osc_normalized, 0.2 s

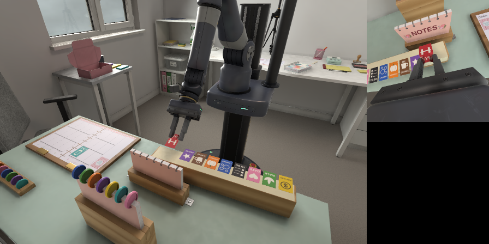R 509 -67 901, 73 5 -68, 6 -100 -1, 26. Base. Camera 969 208 1293, -75 -40 -53, -47 88 -1

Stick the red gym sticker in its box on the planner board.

[0.055, -0.224, 0.013, 0.008, 0.063, -0.022, 0.51, 0.000, 0.000, 0.000]
